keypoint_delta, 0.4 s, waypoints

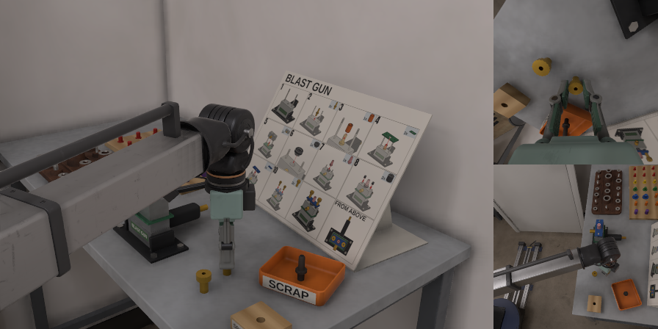R -31 484 786, 0 100 0, -6 0 100, 24. Camera 522, 0 37 93, 100 -1 0

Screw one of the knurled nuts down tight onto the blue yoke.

R429386557507500526494500473
